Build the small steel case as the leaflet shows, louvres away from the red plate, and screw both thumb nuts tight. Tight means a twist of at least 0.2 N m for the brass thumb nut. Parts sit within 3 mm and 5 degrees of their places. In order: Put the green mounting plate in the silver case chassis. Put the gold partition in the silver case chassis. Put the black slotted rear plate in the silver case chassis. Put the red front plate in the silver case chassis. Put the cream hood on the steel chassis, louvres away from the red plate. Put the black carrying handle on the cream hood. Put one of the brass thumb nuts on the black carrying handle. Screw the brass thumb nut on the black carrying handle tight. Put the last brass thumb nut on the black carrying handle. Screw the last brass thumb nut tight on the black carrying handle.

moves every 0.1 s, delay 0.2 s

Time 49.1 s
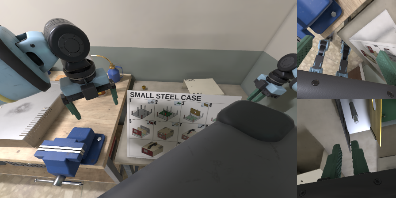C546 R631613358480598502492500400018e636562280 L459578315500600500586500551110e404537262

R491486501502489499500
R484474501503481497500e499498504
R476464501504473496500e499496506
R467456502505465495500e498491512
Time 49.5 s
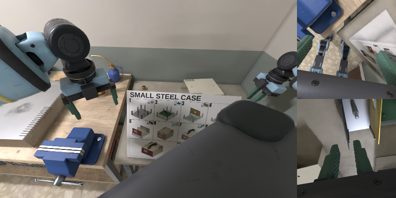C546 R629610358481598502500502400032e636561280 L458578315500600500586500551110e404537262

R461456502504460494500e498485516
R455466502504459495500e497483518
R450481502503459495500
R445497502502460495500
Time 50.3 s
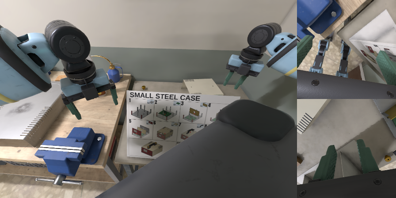C546 R591589360496600500590503457036e631552295 L458579315500600500586500551110e404538262

R438513503499460496500
R439513503498461496500
R439513503497461496500e456484541
R439513503497460496500e452484538
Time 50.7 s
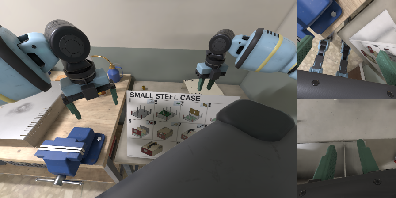C546 R563595361504600500598496519036e620544312 L458579315500600500586500551110e404537262

R440512503496461496500e449489534
R439512502495461496500e444494531
R440512502495461496500e440496527
R442512503494463496500e440498521
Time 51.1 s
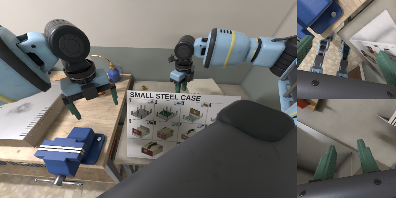C546 R536601362511599499569493572036e599538329 L458579315500600500586500551110e404537262

R448511503494467497500e444502515
R462507502496476498500
R478505501498485499500
R491502501
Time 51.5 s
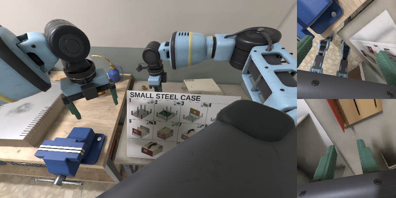C546 R511606364518598498521498598036e572537338 L458579315500600500586500551110e404537262

hold
R500500500500500500500
hold
hold
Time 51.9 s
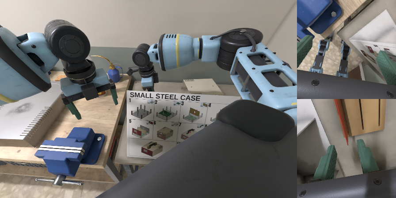C546 R505607364520598499507500600036e565538340 L458579315500600500586500551110e404537262

R500507500
R500516500
R500526500
R499531500
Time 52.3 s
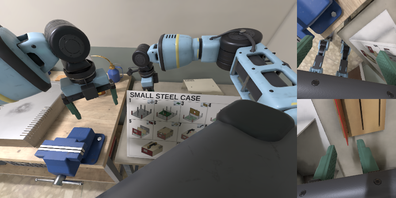C546 R505608364520598499507500600036e565539340 L458579315500600500586500551110e404537262

R500530499e495511501
R500524500
R500517500
R500512500
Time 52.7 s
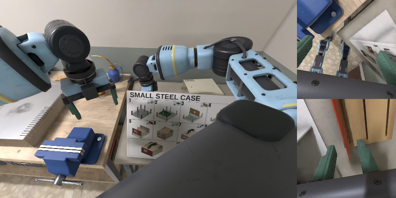C546 R505621364520598498507500600036e563544340 L458579315500600500586500551110e404537262

R500506500
hold
hold
R500500500500501500464
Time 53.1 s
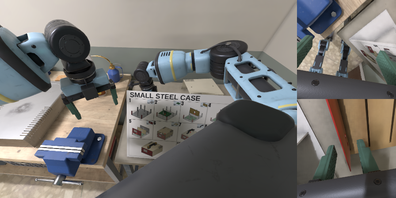C546 R505626364520598499507500600036e562547340 L458579315500600500586500551110e404537262

hold
hold
hold
hold
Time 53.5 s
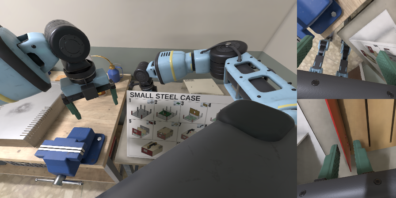C546 R505626364520598498508500600025e562547340 L458579315500600500586500551110e404537262

hold
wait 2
R500494500
R500487500
R500475500
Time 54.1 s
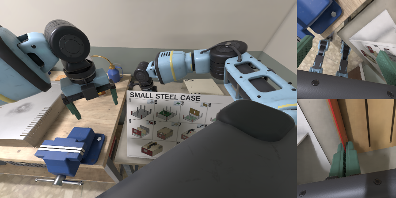C546 R505626364520598498508500600002e562547340 L458579315500600500586500551110e404537262

R500465500
R500459500e505480498
R500459500e504479498
R500467500e503484498
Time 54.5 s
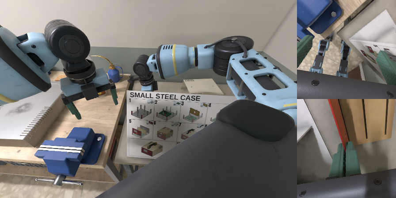C546 R505616364520598499508500600002e564543340 L458579315500600500586500551110e404537262

R500479500
R500488501
hold
hold
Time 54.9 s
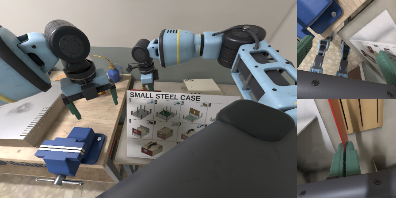C546 R505602364520598499508500600002e566536339 L458579315500600500586500551110e404537262

hold
R506497503500498500500
R514495507500495501500
R525491513500492501500
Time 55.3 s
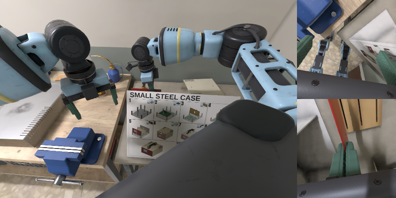C546 R505601364520598498508500600002e566536339 L458579315500600500586500551110e404537262

R535487519500490501500
R545483524500487500500e535495491
R552481527500485500500e536494489
R553481528500484500500e535497488
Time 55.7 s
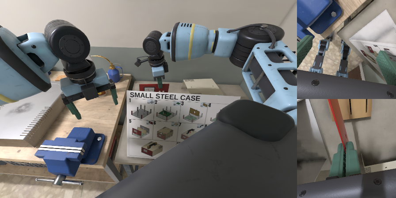C546 R518596371518598501494500600002e575535338 L458579315500600500586500551110e404537262

R552481527500484500500e532499487
R553481527500484499500e529501487
R553480528501484499500e524498488
R548484525501486499500
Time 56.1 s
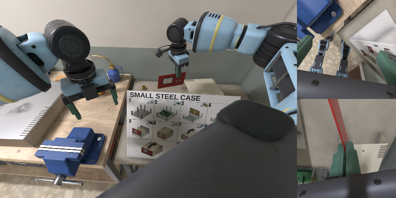C546 R541588383518598505471500596002e590534333 L458579315500600500586500551110e403538262

R539485521501488500500
R528490515500491499500
R518493510500495499500
R508496505
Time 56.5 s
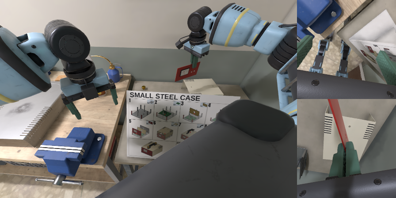C546 R560581393516598509452500588002e599534328 L458579315500600500586500551110e403537262

R502498501500499500500
hold
hold
R500500500 B500500499
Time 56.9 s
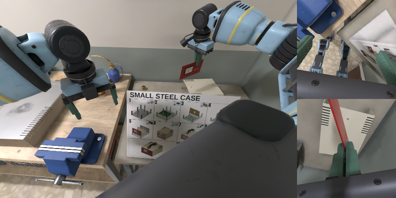C546 R564580395517598510449500586002e600534327 L458579315500600500586500551110e404538262

B499501493
B496503482
B493506468
B491509455
B490511445
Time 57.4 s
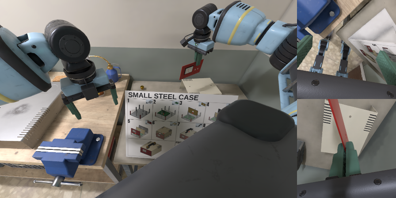C546 R564580395517598510449500586002e600534327 L458579315500600500586500551110e404537262

B489512437
B488513430
B487514426
B486514425
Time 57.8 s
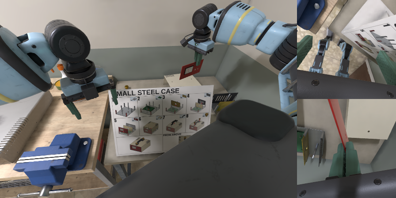C546 R564580395517598510449500586002e602534324 L458579315500600500586500551110e404537264

B486514427
B487513431
B489512437
B491510446
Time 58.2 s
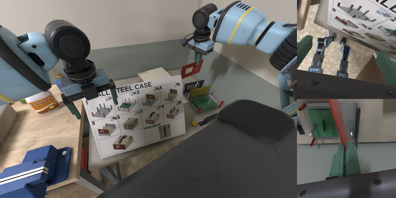C546 R564580395517598510449500586002e602534324 L458579315500600500586500551110e404537264

B492508455
B494506467
B496504481
hold
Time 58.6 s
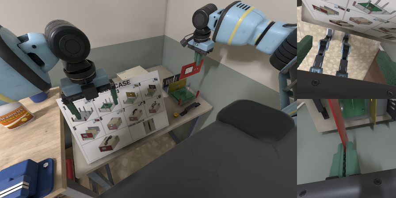C545 R564580395517598510449500586002e600534328 L458579315500600500586500551110e404537262

hold
hold
hold
hold
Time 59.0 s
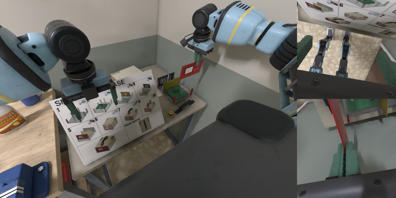C545 R564580395517598510449500586002e600534328 L458579315500600500586500551110e404537262

hold
hold
hold
R500506501
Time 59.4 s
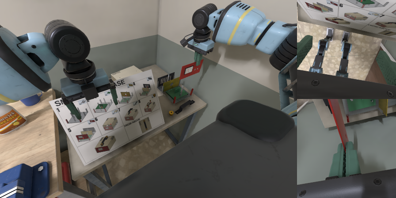C545 R564580395517598510449500586002e600534328 L458579315500600500586500551110e404537262

R500514501
R500524501
R500531502
R500538502
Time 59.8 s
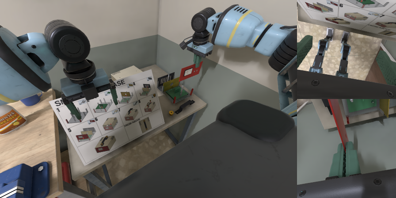C546 R564584395517598510449500586002e600535328 L458579315500600500586500551110e404537262

R500541502
R500537501
R500528500e499505501
R500519500
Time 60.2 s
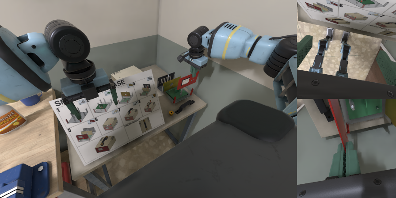C546 R564601396517598510449500586002e600540328 L458579315500600500586500551110e404537262

R500512500
R500506500
hold
hold
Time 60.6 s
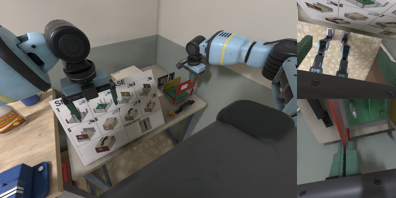C546 R564609396517598510449500586002e599542329 L458579315500600500586500551110e404537262

R500501500
R499503500
R498506499
R499508499
R499510500500499500500
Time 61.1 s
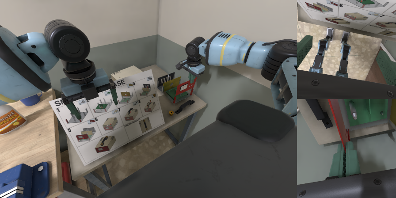C546 R564610396517598510449500586002e599542329 L458579315500600500586500551110e404537262

R500510500
R500508500
R500504500
hold
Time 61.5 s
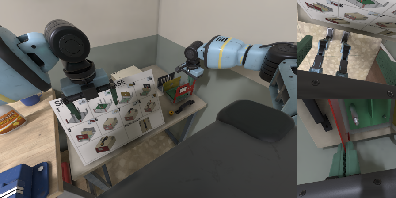C546 R563614396517598510449500586002e598544329 L458579315500600500586500551110e404537262

hold
R500505500
R499510500
R499516500500501500500
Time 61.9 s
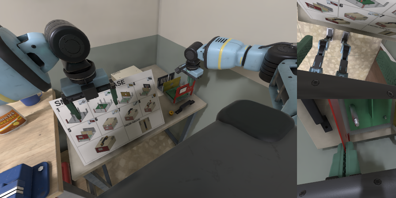C546 R563615396517598510449500586002e598544330 L458579315500600500586500551110e404537262

R499518500
R499518499
R500514500
R500510500500500501500
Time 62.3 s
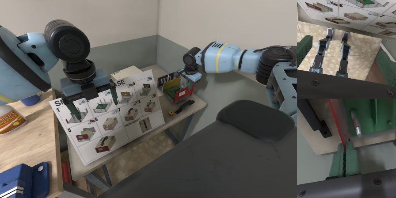C546 R563621396517598510449500586002e597547330 L458579315500600500586500551110e404537262

R499506500
hold
hold
hold
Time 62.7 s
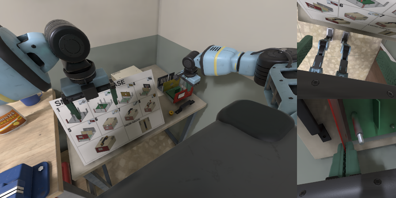C545 R563625396517598510449500586002e596548331 L458579315500600500586500551110e404537262

hold
R500504500500500500516
hold
R500503500
hold
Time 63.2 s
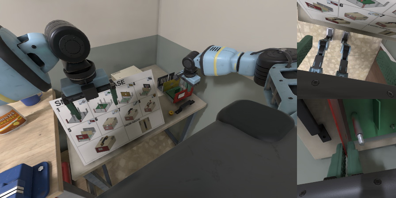C545 R563626396517598510449500586013e596548331 L458579315500600500586500551110e404538262

R500498499
R500493500
R500487500
R500479500e503490498
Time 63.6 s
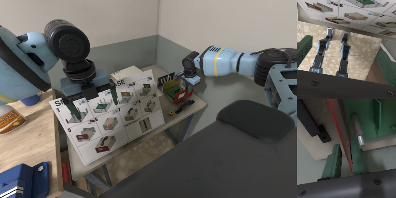C546 R563626396517598510449500586018e596548331 L458579315500600500586500551110e404537262

R500472500
R500475500
R500485500
R500492500
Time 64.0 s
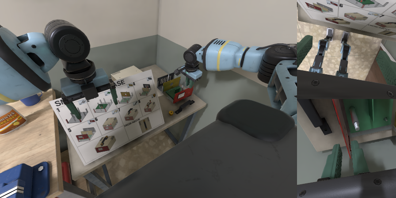C546 R563616396517598510449500586018e598545330 L458579315500600500586500551110e404537262

hold
hold
hold
R496494500500500501500 L500495496
R490487499500499501500 L499488491
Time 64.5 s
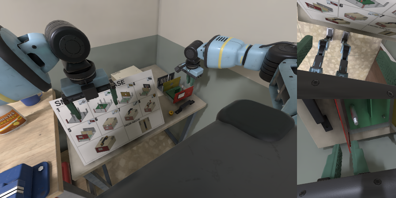C546 R563613396517598510449500586018e598544330 L458579315500600500586500551110e404538262

R481475496500498502500 L499479484e492486493
R474464494500497502500 L498473478e490474488
R468455494500496503500 L498470474e490474486
R464450494500495504500 L499472475e491475485
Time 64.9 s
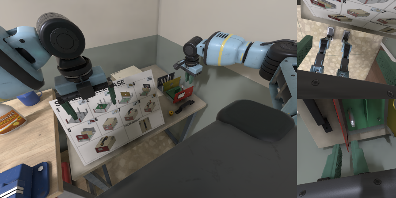C546 R559607395515598510448499585018e598542329 L458574311500600500586500551110e402534260

R463451493500495503500 L499483482e493480488
R462451493500496503500 L499491489e496486492
R460455493500496503500 L500496494e498493496
R457462492500495503500e474480506
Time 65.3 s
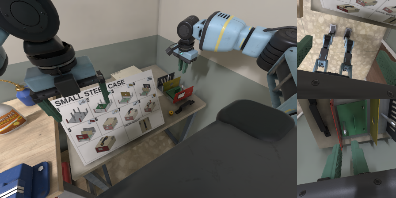C545 R544586392509599512442496582018e593535332 L457563302500600500586500551110e398523255

R451475490500495504500e471484507
R445484489500496504500e468489507
R441495488500496503500e463494508
R439497489500495504500e461495507
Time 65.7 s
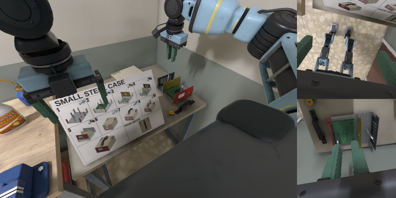C546 R524569389503599512437492577018e582527334 L457562300500600500586500551110e397521253

R440500488500495504500e460496505
R442501488501496503500
R441499489501496504500
R440503488501495504500
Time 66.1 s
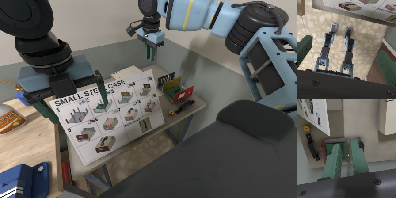C546 R501568384498599512433490573018e565525337 L457562300500600500586500551110e397522253

R441508488501495504500e456502497
R444515489501495504500
R448526490501495503500 L500500500
R451535491502496504500
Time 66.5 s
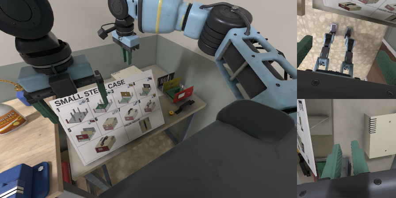C546 R472569378491599513428485568018e545525337 L457562300500600500586500551110e397521253

R454541491502496504500
R457543492501495504500e466523491
R460541492501495504500e467522489
R466534494502497503500e471521488
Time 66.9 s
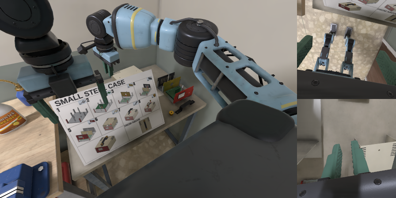C546 R450583374486598514425480563018e528533334 L457562300500600500586500551110e398521253

R476526495502498502500e478517491
R485516498e486510493
R493507500501499501500
hold
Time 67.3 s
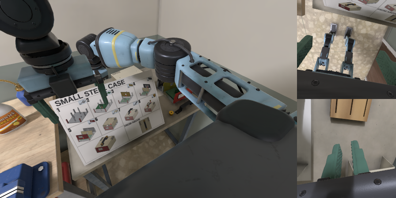C546 R435599371481597514422476558018e515542329 L457562300500600500586500551110e398522253

hold
hold
hold
B502498499
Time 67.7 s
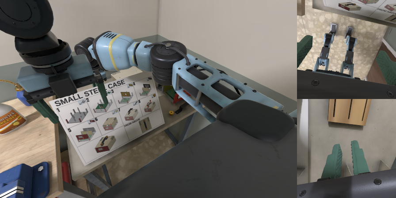C546 R433600370480597515422475557018e513543328 L457562300500600500586500551110e397521253

B509494495
B519488489
B529481483
R500503505499500500500 B538475479
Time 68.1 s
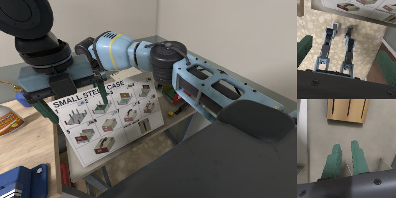C545 R434600371480597515422475557018e514543330 L457562300500600500586500551110e397522254

B545471475
B549467471
B552465469
B553464469
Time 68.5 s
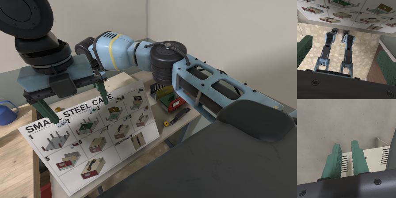C545 R434600371480597515422475557018e513543329 L457562300500600500586500551110e397521253

B553465470
B550466471
B546469473
B540474477
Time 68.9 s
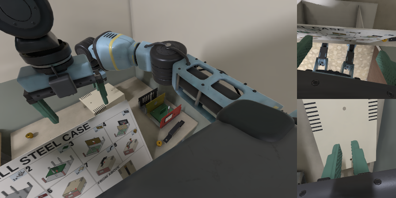C546 R433600370480597514422475557018e512543325 L457562300500600500586500551110e397521248

B532479481
B523484486
B514491492
L500499497
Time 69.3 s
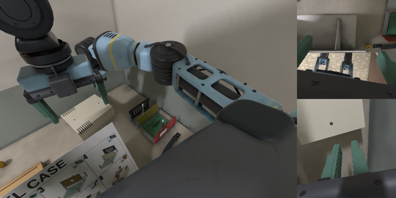C546 R433600370480597514422475557018e513543327 L457562300500600499586500551110e397521252

hold
hold
hold
hold
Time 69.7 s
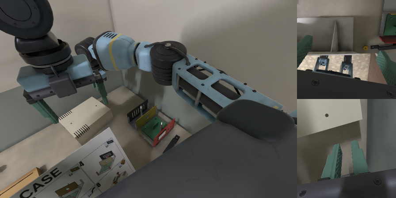C545 R433600371480597515422475557018e514543329 L457562300500600500586500551110e398521254

hold
hold
hold
R501506500500500500540 L496504501500503500500
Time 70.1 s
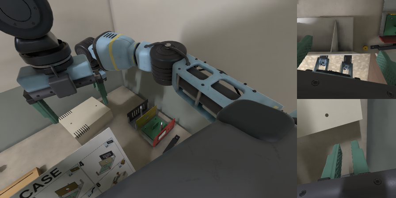C546 R433600370480597515422475557018e513543328 L457562300500600500586500551110e397521253

R502515501500500500540 L490510505500506500480
R503526502500501500540 L479519509500512500500
R503531502500501500540 L470527512500518500500
R503527502500500500537 L463533514500521500500
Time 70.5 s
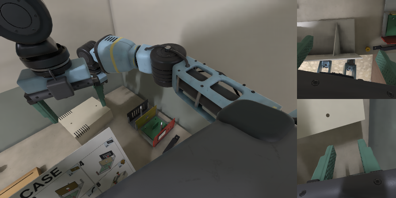C546 R434604371480597515422475558046e513545329 L454565301500600500589500545100e396523253

R502518501 L460536515500524500500
R501508501 L457539516500526500500
L455541517500527500500e487523490
L456540517501526501500e490520492
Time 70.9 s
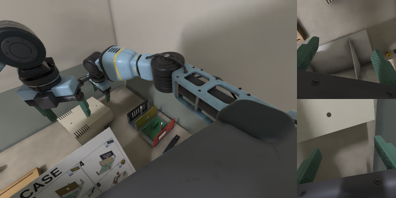C546 R435615371480597515422475558090e514551329 L438580308500600500599500513090e389534250

L458538517501525501500e493519494
L459538516500525500500e496519496
R500500500 L459536516500525500500
L462534515501523500500
